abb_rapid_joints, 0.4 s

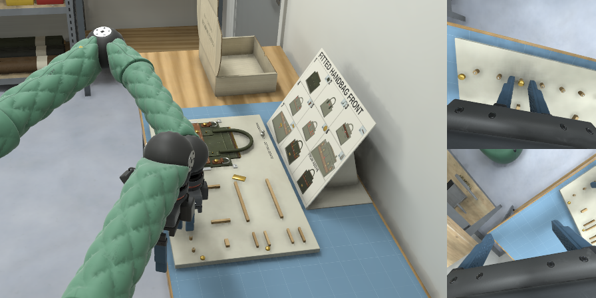R joints 109 23 -85 106 -69 97 -95, 637 74 248, 0 0 -100, 0 100 0, 110. L joints 117 70 -117 125 97 -84 74, 607 370 38, 0 -1 -100, -37 93 0, 27. Torso joints 487. Base. Camera 865 -775 1101, -13 80 -58, 98 18 4
T_ROB_R: MoveAbsJ [109.4,22.9,-84.9,106.2,-69.5,96.8,-94.6], vmax, fine, tool0;
T_ROB_R: g_MoveTo 110.0;
T_ROB_L: MoveAbsJ [117.4,70.3,-116.8,125.4,96.5,-83.8,74.5], vmax, fine, tool0;
T_ROB_L: g_MoveTo 26.8;
Set_torso [487.5];
Set_base [0.0,0.0,0.0];

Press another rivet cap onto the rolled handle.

T_ROB_L: MoveAbsJ [117.4,70.3,-116.8,125.6,96.1,-83.9,74.7], vmax, fine, tool0;
T_ROB_L: g_MoveTo 0.0;
